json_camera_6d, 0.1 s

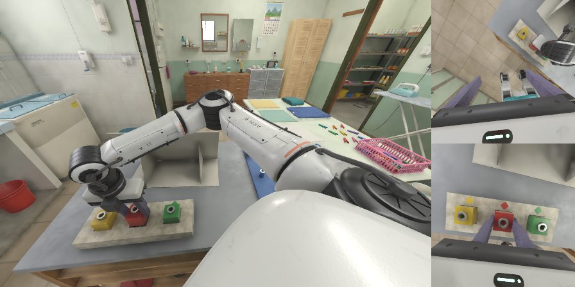R -260 228 476, -1 72 70, 100 -6 8, 50. L -348 94 118, 0 82 57, 62 -44 65, 128. Base. Head -52 34. Camera 536, 0 -82 -57
{"right": {"position": [-0.260, 0.228, 0.476], "rotation": [-0.097, -0.696, 0.712, 0.995, -0.058, 0.079], "gripper": 0.050}, "left": {"position": [-0.348, 0.094, 0.118], "rotation": [-0.785, -0.351, 0.511, 0.620, -0.444, 0.647], "gripper": 0.128}, "base": [0.000, 0.000, 0.000], "head": [-0.901, 0.601]}

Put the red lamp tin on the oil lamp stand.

{"right": {"position": [-0.260, 0.232, 0.478], "rotation": [-0.097, -0.696, 0.711, 0.995, -0.058, 0.080], "gripper": 0.040}, "left": {"position": [-0.348, 0.094, 0.118], "rotation": [-0.784, -0.351, 0.511, 0.620, -0.444, 0.647], "gripper": 0.128}, "base": [0.000, 0.000, 0.000], "head": [-0.899, 0.601]}
